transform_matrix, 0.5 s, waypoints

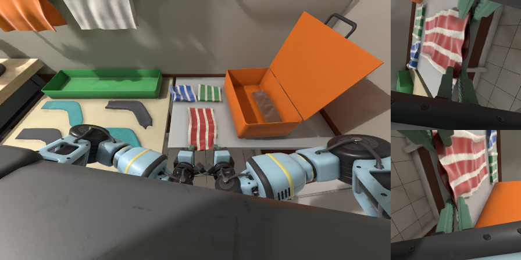R 424 -35 793, 83 19 -52, 51 10 85, 8. L 405 61 792, 85 -3 -52, -52 -10 -85, 12. Base. Head 9 57. Camera 182 11 1299, 53 9 -84, 16 -99 0
right matrix: -0.217 0.510 0.832 0.424 0.976 0.098 0.195 -0.035 0.018 0.854 -0.519 0.793; gripper: 0.008
left matrix: 0.029 -0.523 0.852 0.405 -0.995 -0.097 -0.026 0.061 0.096 -0.847 -0.523 0.792; gripper: 0.012
base: 0.000 0.000 0.000
head: 0.160 0.999

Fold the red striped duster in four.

right matrix: -0.217 0.511 0.832 0.424 0.976 0.098 0.194 -0.035 0.018 0.854 -0.520 0.794; gripper: 0.009
left matrix: 0.029 -0.524 0.851 0.404 -0.995 -0.097 -0.026 0.061 0.096 -0.846 -0.524 0.793; gripper: 0.009
head: 0.160 0.998
